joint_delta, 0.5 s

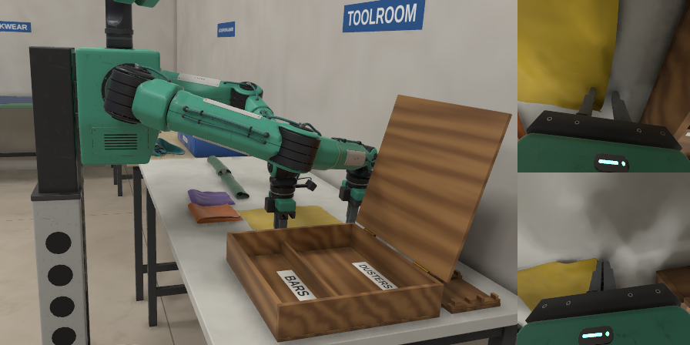R joints 74 28 -89 67 84 -79 -139, 704 -189 881, -5 7 -100, -4 -100 -7, 2. L joints 84 -15 -113 73 90 -70 -92, 474 -210 867, 0 4 -100, -2 -100 -4, 31. Torso joints 703. Base. Camera 34 -1453 1378, 28 93 -24, 96 -28 4

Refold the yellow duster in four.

R500500500500500500500498 L502502498541487502541500 B500500500
